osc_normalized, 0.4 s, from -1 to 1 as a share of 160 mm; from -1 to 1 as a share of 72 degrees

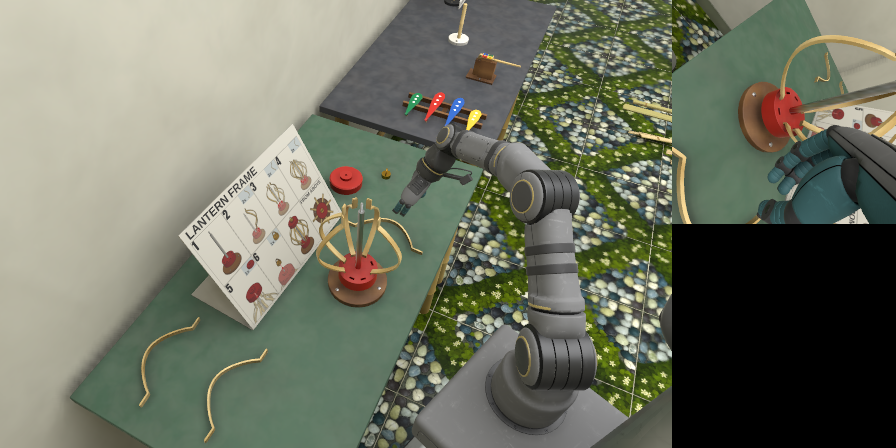R 528 -193 143, 33 -14 -93, -2 99 -16, 15, tips 13 25 104, 20 53 105, 5 53 106. Base. Camera 49 503 1066, 46 -44 -77, -69 -72 0

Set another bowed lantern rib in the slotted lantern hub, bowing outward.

[-0.240, -0.033, -0.370, 0.051, 0.126, 0.122, 0.63, 0.000, 0.000, 0.000, 0.000, 0.000, 0.000, 0.000, 0.000, 0.000, 0.000, 0.000, 0.000]
